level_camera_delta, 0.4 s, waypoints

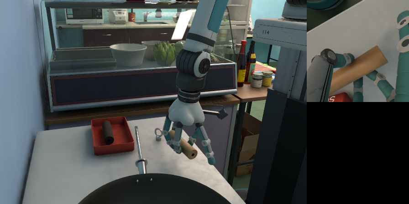R 93 414 666, -5 100 1, -89 -4 -46, 28, tips 0 -24 147, 97 -32 141, 12 17 146, -12 17 146, -92 -30 144. Base. Camera 480, 1 38 92, 100 -2 0

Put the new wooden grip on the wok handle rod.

R434457542506513523485t500515493i495502503m496490495r504489494l502501501 B500500500
